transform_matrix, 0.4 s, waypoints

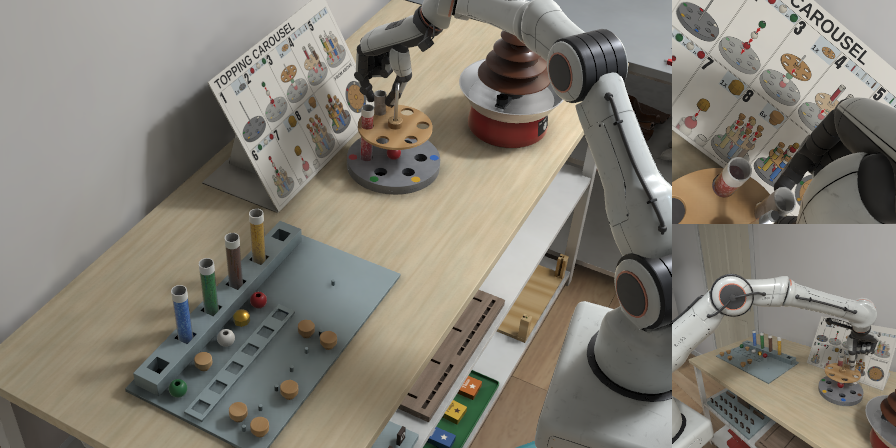R 689 -452 146, 2 2 -100, 100 -5 2, 8, tips 20 46 176, 22 88 178, 9 64 89, -15 61 79, -31 60 72. Base. Camera 114 1178 1290, 29 -70 -66, -92 -39 0
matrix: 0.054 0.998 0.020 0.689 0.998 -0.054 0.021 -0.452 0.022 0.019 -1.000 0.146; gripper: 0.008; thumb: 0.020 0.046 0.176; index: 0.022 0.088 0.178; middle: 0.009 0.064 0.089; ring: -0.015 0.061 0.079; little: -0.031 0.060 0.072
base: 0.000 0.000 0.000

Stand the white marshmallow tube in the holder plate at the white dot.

matrix: 0.054 0.998 0.021 0.689 0.998 -0.055 0.021 -0.452 0.022 0.020 -1.000 0.142; gripper: 0.000; thumb: 0.021 0.051 0.175; index: 0.022 0.083 0.177; middle: 0.009 0.064 0.090; ring: -0.014 0.061 0.079; little: -0.030 0.059 0.073
